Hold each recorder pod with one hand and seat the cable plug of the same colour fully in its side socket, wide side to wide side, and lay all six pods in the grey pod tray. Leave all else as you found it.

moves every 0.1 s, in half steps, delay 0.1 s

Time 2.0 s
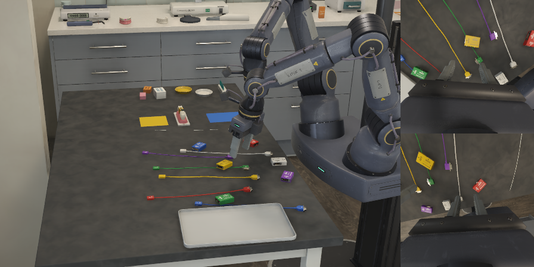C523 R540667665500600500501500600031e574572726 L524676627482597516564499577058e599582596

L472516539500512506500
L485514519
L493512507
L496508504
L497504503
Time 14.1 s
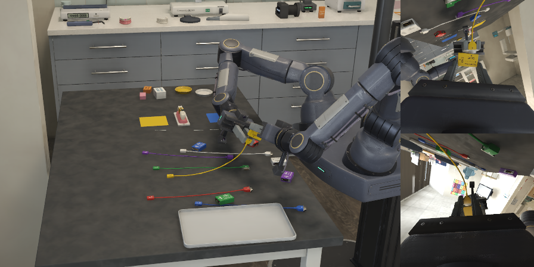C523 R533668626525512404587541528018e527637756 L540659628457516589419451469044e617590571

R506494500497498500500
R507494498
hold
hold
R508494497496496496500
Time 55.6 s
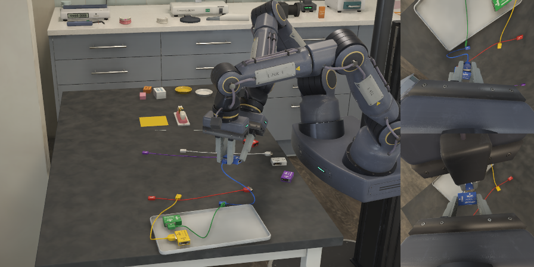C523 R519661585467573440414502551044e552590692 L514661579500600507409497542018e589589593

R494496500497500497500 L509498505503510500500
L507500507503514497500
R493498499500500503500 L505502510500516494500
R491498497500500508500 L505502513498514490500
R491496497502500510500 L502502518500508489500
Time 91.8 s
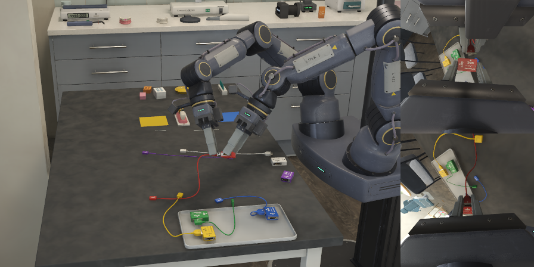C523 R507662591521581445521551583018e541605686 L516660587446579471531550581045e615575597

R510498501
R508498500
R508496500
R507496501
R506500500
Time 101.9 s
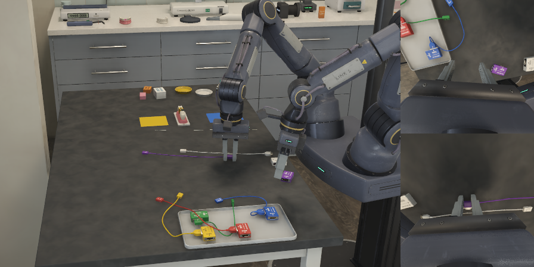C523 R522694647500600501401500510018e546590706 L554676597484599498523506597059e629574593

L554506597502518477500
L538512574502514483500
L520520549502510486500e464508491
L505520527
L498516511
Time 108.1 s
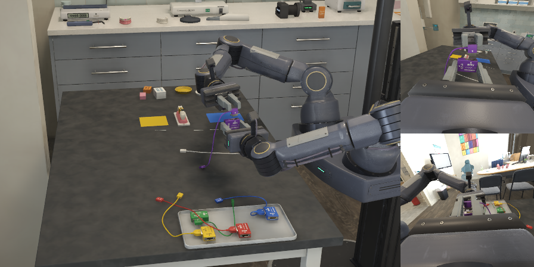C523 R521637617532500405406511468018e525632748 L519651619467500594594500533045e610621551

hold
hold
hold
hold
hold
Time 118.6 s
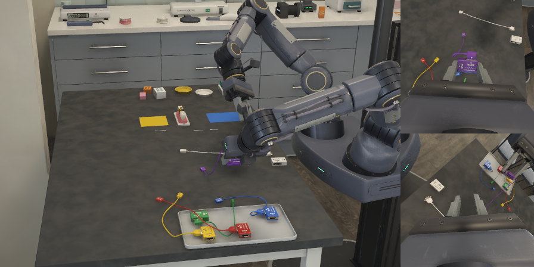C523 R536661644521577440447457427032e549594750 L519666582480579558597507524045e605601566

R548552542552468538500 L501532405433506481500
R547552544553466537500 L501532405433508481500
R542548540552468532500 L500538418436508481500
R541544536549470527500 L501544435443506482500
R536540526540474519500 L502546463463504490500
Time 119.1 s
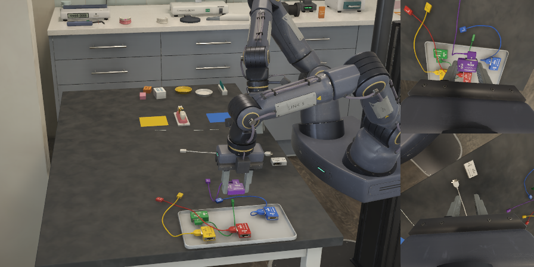C523 R548675655504599487483488402032e553585734 L519676558497600505599502516045e595599574

R527536515529482510500 L501544490484504496500
R519526506514490505500 L501534501496502499500
R511518502 L502522504
R507512501 L502510504
R507510501500500500500
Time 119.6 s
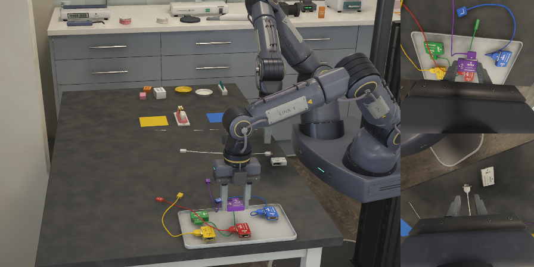C523 R552682657500600500492500400032e550586725 L519684557499600498599501515045e592600575

hold
R503502500
hold
hold
hold
R493510502500500500491 L501514501
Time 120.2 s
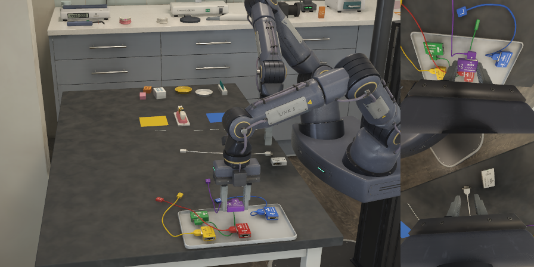C523 R552683656499600500492500400032e550586725 L519684557499600498599501515045e592600575

R484524502 L501530501
R490538502 L501536501
R501544499 L501528501
R511536500499498499500 L504518501
R513524501 L503512500
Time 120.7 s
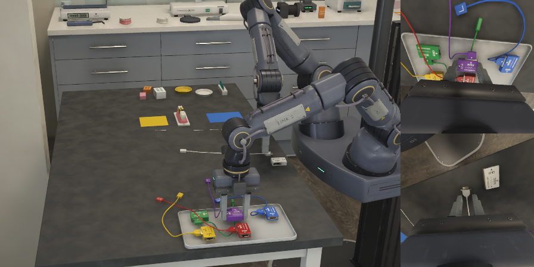C523 R551692656500600500493500400023e545590721 L519692557500600498599501515045e591603573

R511514502 L501504501
R507508501
hold
R501500501
R501500501500500500477 L501498501500500500511
hold
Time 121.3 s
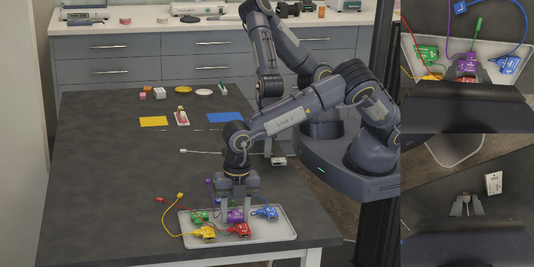C523 R552694656500600500493500400023e545590720 L519692557499600498599501515045e590603573

hold
hold
hold
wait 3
R501484501 L501484501
R501466501 L501466501500500500503
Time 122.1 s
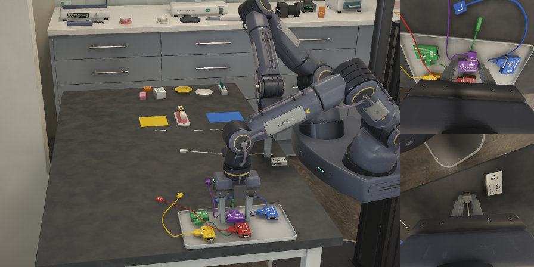C523 R552694656500600500493500400018e545590720 L519692557500600498599501515056e591603573

R501448501496504499500 L500440503
R500436500490510496500 L505428510
R487430499474524489500 L521438545500502500500
R473436497460536481500 L541462582
R455446493454542473500 L551478606500504500500
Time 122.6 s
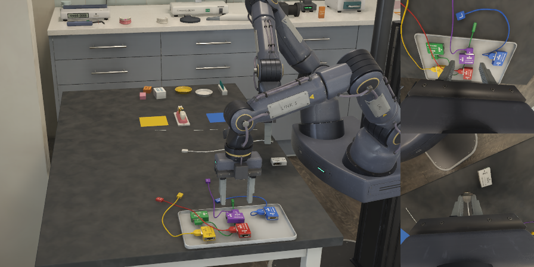C523 R551679655505599487480488403018e554584736 L522678563499600498599501514059e597594578

R439454486452542469500 L554488611
R432462482454540465500 L554496609501502499500
R430466484456538462500e464554562 L553498607501502499500
R429468482458536460500 L554498609501502499500
R427470484459532456500 L556498610501502499500
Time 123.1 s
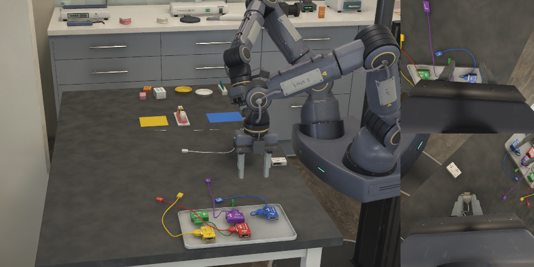C523 R533668652520580444439465429018e550595754 L536676592499600498599501511059e608582586

R426470483459530453500 L556500613501504499500
R429470482460526452500 L553500610
R429468482462524447500 L556502610501502499500
R429468482463520446500 L557502609501502499500
R432472482464516447500 L553502604503502500500
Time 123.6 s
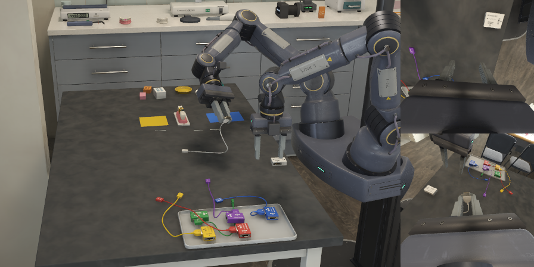C523 R514660647530542414411479459018e536620762 L551676621500600499600500509059e612577594

R439474484466512449500 L547504596503502500500
R449476485470508456500 L533512575
R457480487478504465500 L523518552501502499500
R473486491485502478500 L511518527
R484490493490500485500 L503514511
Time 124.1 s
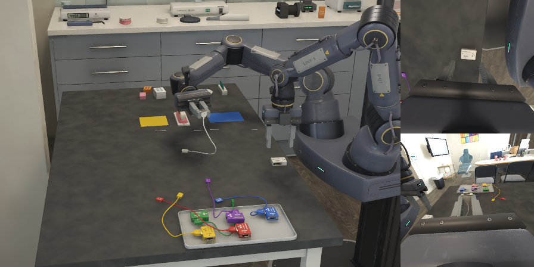C523 R499654644533505406406507468018e528638759 L560679641500600499600500508059e608576599

R493494496494500492500 L502512504
L500510503
hold
hold
L503500500
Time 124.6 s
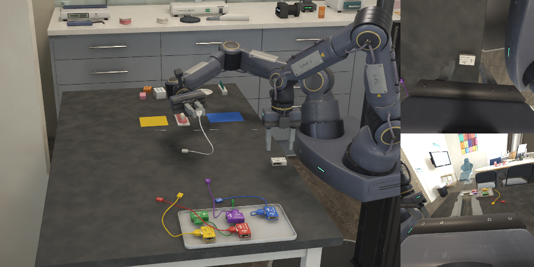C523 R497653643533500406406511467018e528640758 L559682642501600500600499507059e606577599

hold
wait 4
R503498497 L503498497
hold
hold
R503498500
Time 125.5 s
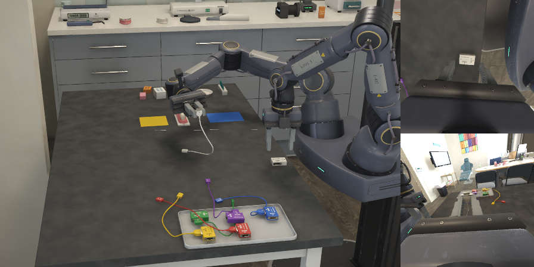C523 R497653643533500406406511467018e527640758 L560682642500600500600500507059e606577599

hold
L501502499500500500497
L501514499
L503526497
L503536497
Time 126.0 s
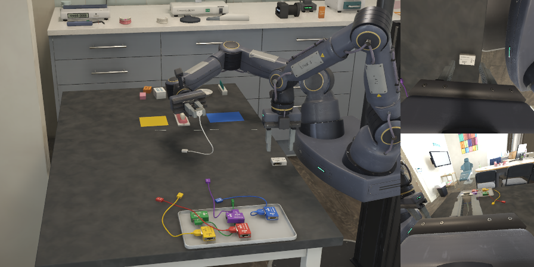C523 R497653643533500406406511467018e527640758 L560684642501600500600499507059e604578600

L503542497500500503500
L503536500
L503524500
L501514501
L503510500
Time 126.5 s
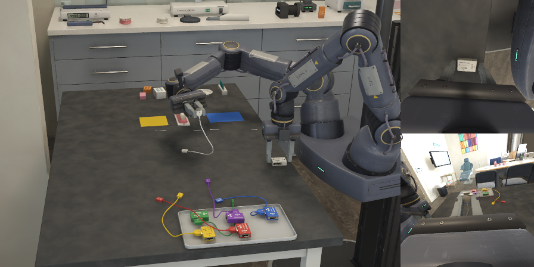C523 R497653643533500406406511467018e527640758 L560693641500600500600500507056e599580601

L501504499
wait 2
L503500500500500500460
L503500500500500500460
L501498499500500500460
L501498499
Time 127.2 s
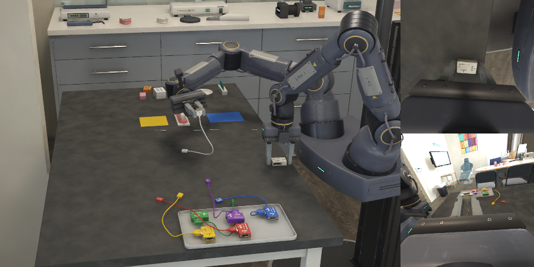C523 R497653643533500406406511467018e527640758 L560694641500600500600500507053e598580601

L501498499500500500460
L503500500500500500490
L501500501500500500490
L501500501500500500490
hold
hold
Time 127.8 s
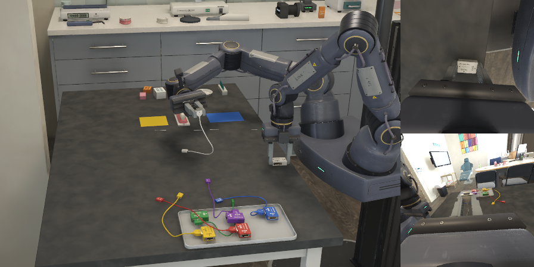C523 R497653643533500406406511467018e527640758 L560694641500600500600500507045e598580601

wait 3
R496514499 L501484499
R490528496 L501466499501500501500
R490514496 L503444500506498503500
R494492497 L499428501514496505500
R501482499 L475418501534494510500
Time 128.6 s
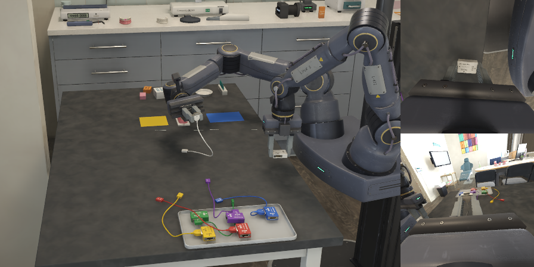C523 R495656642533500406406511467018e526642756 L559683642498600505600502509045e608577598

R501484499 L445414503554492515500
R501490499 L419418504563490518500
R501494499 L407428506564490519500
R503496500 L401434506563490518500
R503496500 L397434505566490518500
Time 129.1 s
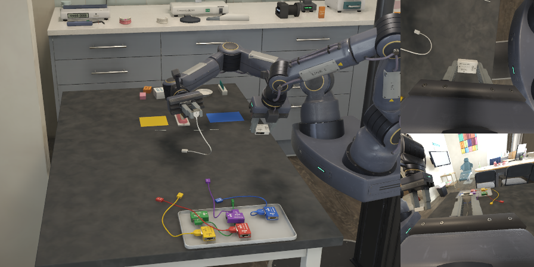C523 R495653642533500406406511467018e527641756 L539663643482582554598509520045e615581584

R503496500 L398436506566492515500
L397438505566492515500
L401440506566494515500
L398438506567494513500
L401442506565496512500
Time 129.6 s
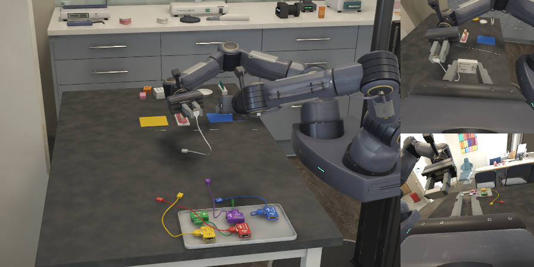C523 R495653642533500406406511467018e527640756 L511646644469535588595505531045e600603566

R501498501 L414452507558496511500
L437472506545498507500
L458494504531498505500
L482508505516500504500
R503498500 L496512504
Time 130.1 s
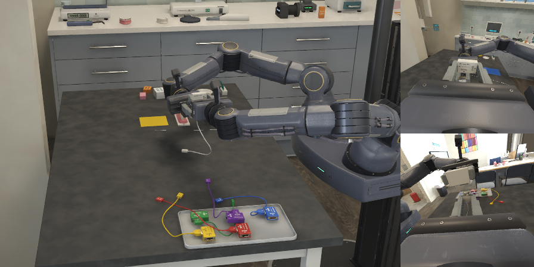C523 R495653642533500406406511467018e527640756 L495640645467500594594500533045e587625562

L503510503
L503508503
hold
L501502501
L503500500
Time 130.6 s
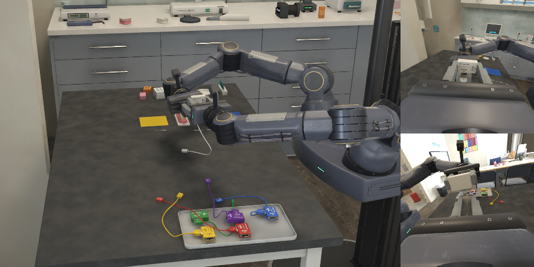C523 R495653642533500406406511467018e527640756 L495642645467500594594500533045e586626562

hold
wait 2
R504492498
R503488497
R503488497
R503490500
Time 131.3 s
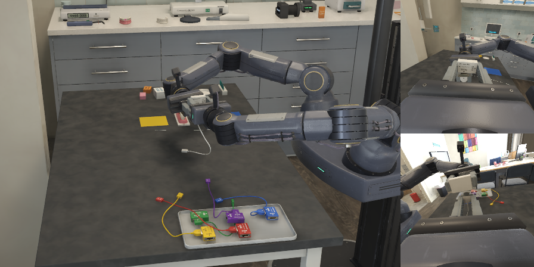C523 R495652642533500406406511467018e527640756 L495642645467500594594500533045e587626561

R503490500 L501500501
R501492501
R500494503 L503502500
R500494506
R500496508
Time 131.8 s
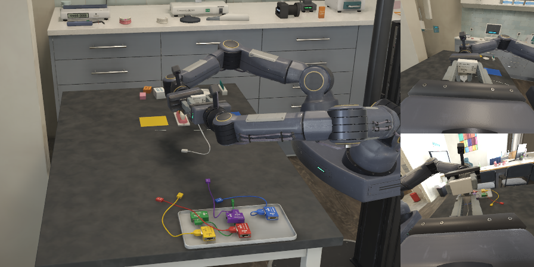C523 R495651642533501406406511467018e527639756 L495642645467499594594500533045e586627561

R500496511
R503496506
R507496501
R510496498497498503500 L501502493499500499500
R511496500496496504500 L501502496499502499500
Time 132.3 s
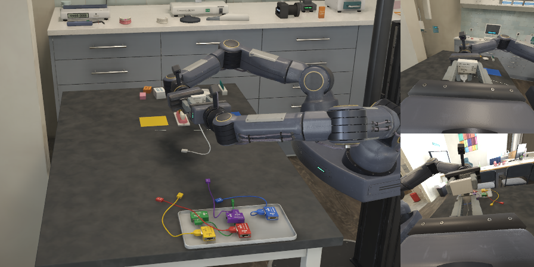C523 R495651643533501405406511468018e527639757 L496642646468499595595500532045e586627562

R510496501496494507500 L498504496
R509494503495494509500 L497504497497500500500
R507492501495496509500
R507492501495496509500 L497506494
R506490500495500509500 L497508494499494499500
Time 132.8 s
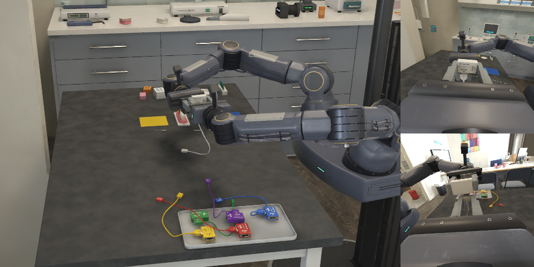C523 R495650643534501406406504466018e527639756 L496642646470500595595500530045e586626562

R503488497495504506500 L497510494499490499500
R500484497494506503500 L498510496497490497500
R497484497 L498512496
R499484499496498502500 L500516497496500499500
R500482500499494501500 L501520496494504497500
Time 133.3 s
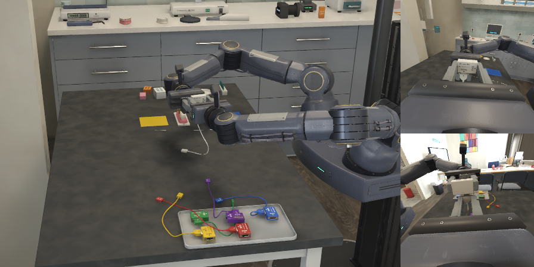C523 R495650642532501405405500468018e527639756 L495642645466499594594500534045e587626561

R503480500500496500500 L503520497
R504476501499500501500 L503522497
R506476500490500499500 L503526497
R504478498483500495500 L501526499494498495500
R504478498486500495500 L500528497
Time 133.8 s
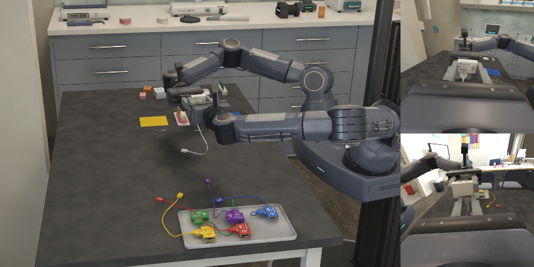C523 R495649642533502406406499467018e527639756 L496642645468499595595501532045e586626562

R504478498494500497500
R504478498497500500500
R504484498 L503524497
R503494500496500499500 L501514499497498497500
R501504501500500500500 L501504499499500499500
